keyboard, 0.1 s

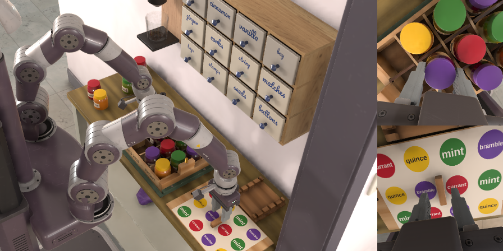R 154 1299 960, 0 100 1, 59 1 -81, 36. L -56 1263 1280, 24 97 -4, -16 0 -99, 47. Base. Camera 1357, 3 70 72, 100 -4 0

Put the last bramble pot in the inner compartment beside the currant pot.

L> f6 w1 x10
